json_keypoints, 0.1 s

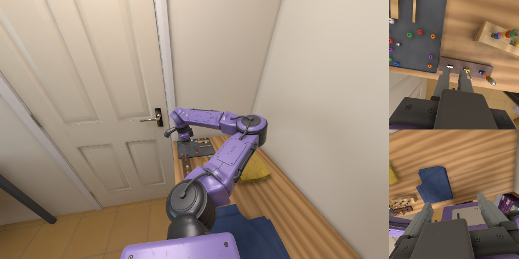R 355 45 497, 0 0 -100, 0 -100 0, 94. L 81 659 143, 18 1 -98, 8 -100 0, 22. Base. Head 84 33. Camera 59 88 636, 9 83 -54, 99 -10 0
{"right": {"points": [355.3, 45.0, 616.5, 355.2, 102.2, 496.6, 355.2, -11.8, 496.4]}, "left": {"points": [60.0, 657.6, 261.0, 82.8, 638.4, 142.9, 79.3, 679.9, 142.8]}, "base": [0.0, 0.0, 0.000], "head": [1.466, 0.577]}

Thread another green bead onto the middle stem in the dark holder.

{"right": {"points": [355.4, 46.5, 616.4, 355.3, 103.6, 496.4, 355.3, -10.4, 496.3]}, "left": {"points": [85.6, 718.4, 243.2, 101.9, 699.2, 124.1, 97.4, 740.7, 124.1]}}
